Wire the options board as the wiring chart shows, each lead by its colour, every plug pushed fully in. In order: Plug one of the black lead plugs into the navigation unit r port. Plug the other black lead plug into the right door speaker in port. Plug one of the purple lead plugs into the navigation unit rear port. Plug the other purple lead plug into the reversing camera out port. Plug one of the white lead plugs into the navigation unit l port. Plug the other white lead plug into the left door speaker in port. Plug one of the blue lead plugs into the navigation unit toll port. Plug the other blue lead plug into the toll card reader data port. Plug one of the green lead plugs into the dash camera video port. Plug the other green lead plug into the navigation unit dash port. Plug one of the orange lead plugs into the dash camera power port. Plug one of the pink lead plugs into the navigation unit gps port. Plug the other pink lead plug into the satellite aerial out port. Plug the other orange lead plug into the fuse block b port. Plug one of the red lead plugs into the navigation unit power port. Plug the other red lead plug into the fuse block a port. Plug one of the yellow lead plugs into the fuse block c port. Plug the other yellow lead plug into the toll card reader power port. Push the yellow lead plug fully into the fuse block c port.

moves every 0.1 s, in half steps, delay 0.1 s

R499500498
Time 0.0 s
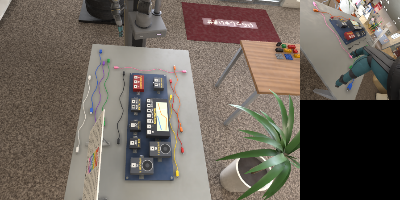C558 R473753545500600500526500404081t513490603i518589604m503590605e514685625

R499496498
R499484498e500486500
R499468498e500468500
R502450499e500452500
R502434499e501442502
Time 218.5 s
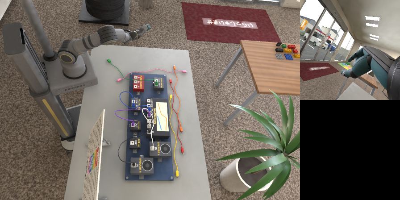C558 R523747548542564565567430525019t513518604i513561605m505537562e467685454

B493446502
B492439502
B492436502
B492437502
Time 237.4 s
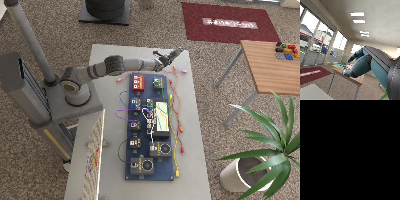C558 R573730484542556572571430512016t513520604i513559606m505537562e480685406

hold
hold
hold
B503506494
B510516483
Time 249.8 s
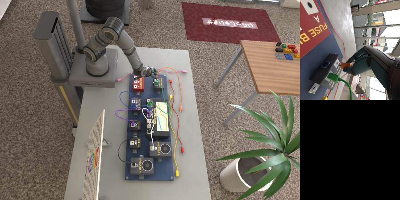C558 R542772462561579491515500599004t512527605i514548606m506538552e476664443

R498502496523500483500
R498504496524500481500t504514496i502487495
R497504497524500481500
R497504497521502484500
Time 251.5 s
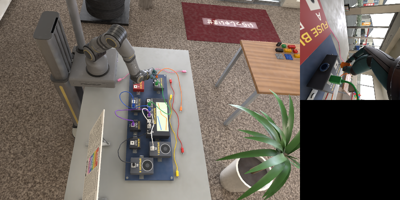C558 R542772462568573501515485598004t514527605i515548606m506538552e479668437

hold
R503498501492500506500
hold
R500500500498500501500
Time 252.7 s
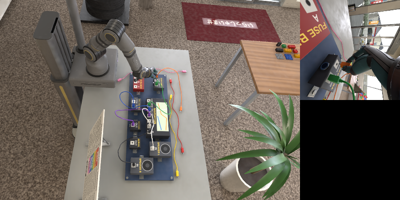C558 R542772462563577495516494598003t515527605i515548606m506538552e477665441

hold
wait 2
R502500499496500502500
R502502499495500502500
R502504499492500501500
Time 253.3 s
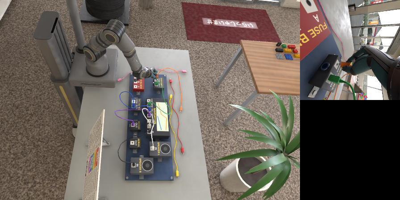C558 R542773462563578495516494599003t515527605i515548606m506538552e477665441

hold
R499506498
R499508498
R500510500
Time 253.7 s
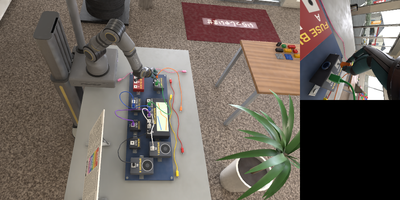C558 R542773462562578492516497599003t515527605i515548606m506538552e477665442

R502510499i500485494
hold
hold
Rt502517495i503484494
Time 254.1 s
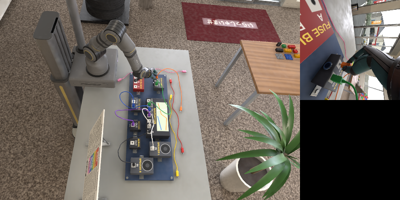C558 R542774462562578492516498599004t515527605i513548606m506538552e478666441

Rt502519493i504481492
Rt502522492i504479490
Rt503524490i505476488
Rt503526489i506474487
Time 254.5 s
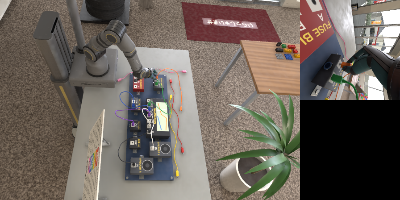C558 R542775462563578492516498599003t515528605i513548606m506538552e478666441

Rt503527488i506473486
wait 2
R500506500t503532484i507469481
R502510499t503533483i507467480
R501516497
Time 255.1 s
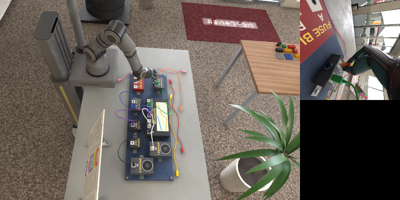C558 R542775462563578492516498599002t515528604i513548606m506538552e478666441

R503518497i508467479
R502520495501500502500
R501522493
R501522493501500502500
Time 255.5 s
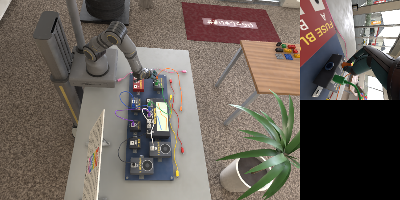C558 R542776462563577492516497599002t513529604i513548606m506538552e479667440

R503522492
hold
R504516494
hold
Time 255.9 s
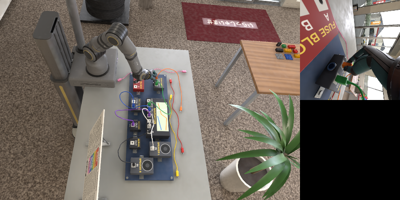C558 R542777462563577493516497599002t512529604i513549606m506538552e481668440

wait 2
R503510497t503517494i504481492
R502506499t501500500i500499500
R500504500t500499500i500501500
Rt501498500
Rt500498500i500501499
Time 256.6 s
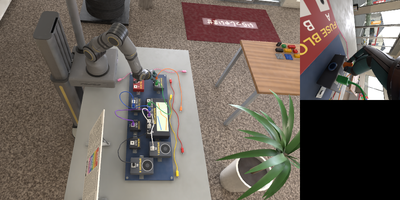C558 R542778461563578492516497599003t511529604i513551607m506538552e481669439

Rt501498500i500501500
Rt501494500i500505499m500499504
Rt501496500i500504499m500499503
Rt501498500i500502499m500499506
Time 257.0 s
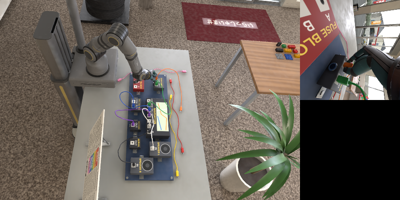C558 R542778461562578492516497599008t512525604i513554606m506538553e481668440

R498496501m500500504
R484480503
R469460505m500500502
R461436511504504498500
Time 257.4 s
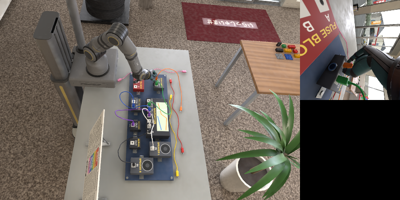C558 R542778462562578492516497599011t512523604i513556605m506537558e480668440

R467418515507508495500t500496500i500503500m500500502
R503406523517520488500
R545402528526532484500m499500502
R578404533536540482500
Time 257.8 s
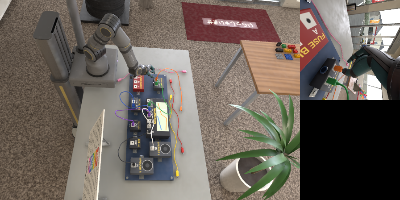C558 R537767464564577492519494598014t512521604i513558605m506537561e470660446

R595408537544546481500
R597416536549548483500m500500501
R594424535552548484500
R590432535555548486500
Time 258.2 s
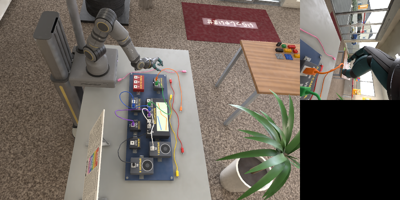C558 R549753469569572492538473588016t512519604i513559605m505537562e467658450

R585440534556546488500
R580448532559546489500
R575456530560544491500
R570464530560544493500
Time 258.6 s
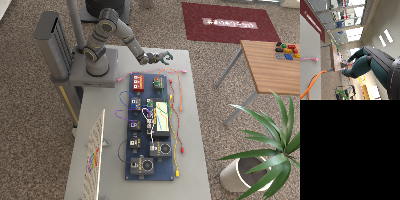C558 R562743474572570496555448566016t512519604i513559605m505537562e470659452

R568470529561544495500
R560478528561544495500e547526497
R556486528562542497500
R551494526560542497500
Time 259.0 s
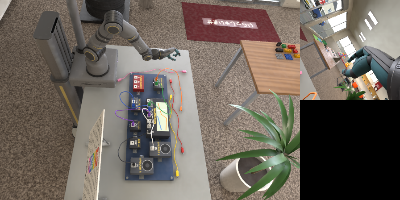C558 R572738479573568501564430533016t512519604i513559605m505537562e476662452

R546500525560542497500
R542508525560544497500
R537514525560544497500
R532522523561544499500
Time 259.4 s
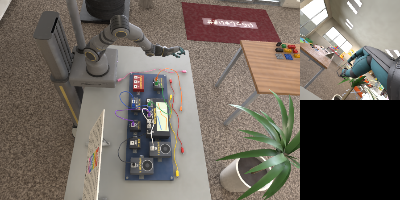C558 R580737483575566506566425495016t512519604i513559605m505537562e484667452

R526530524559544500500
R521536523559546500500
R517542523556546499500
R514550522556548499500
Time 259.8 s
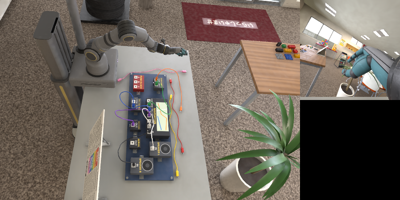C558 R584740486577563509561430462016t512519604i513559605m505537562e492674454

R510556522556548499500
R504562520556548499500
R502566519555550500500
R497570517554550498500e543580527
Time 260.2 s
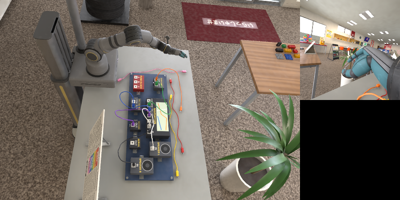C558 R587748490580560508545449427016t512519604i513559605m505537562e500684458

R493574518552552499500e539584529
R488582516552552499500
R483590516550554500500
R480600515548552500500
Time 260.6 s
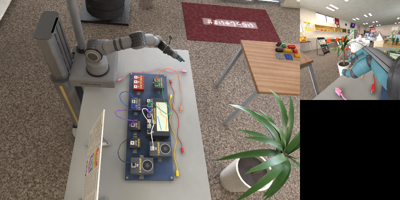C558 R586759493582558503523472407016t512519604i513559605m505537562e506696462

R478606514545550502500
R481602511534538502500
R485590505522524501500
R492564501512512501500
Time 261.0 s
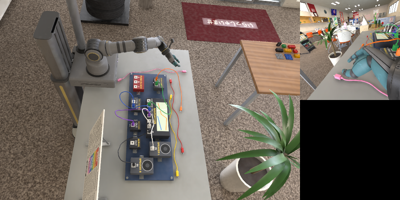C558 R583774495581558495498495400016t512519604i513559605m505537562e509709467

hold
hold
R499504498
hold
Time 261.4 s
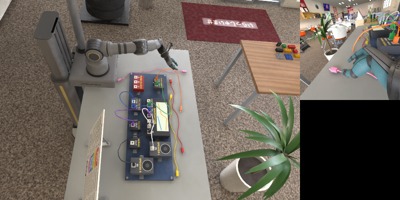C558 R582782495581559494493500400016t512519604i513559605m505537562e510714469

hold
hold
hold
hold
R501496497
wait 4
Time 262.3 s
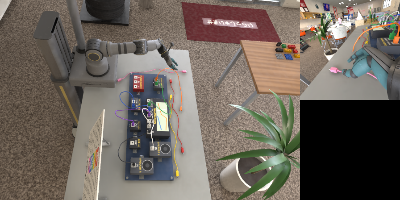C558 R582782495581559494493500400016t512519604i513559605m505537562e510714469

R524510496499496498500
R552524494499490498500
R573536492499486498500
R580542493499484498500
R569544493
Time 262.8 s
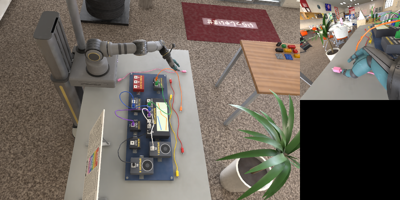C558 R588785495581558496496500400016t512519604i513559605m505537562e510717471

R552542494
R531532497
hold
R505508498502498499500
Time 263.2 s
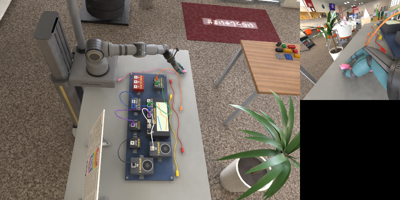C558 R597791494581558500500499400016t512519604i513559605m505537562e509725474

Rt501502500i500498500
Rt500504500i500496500
Ri500496500
Ri500495500
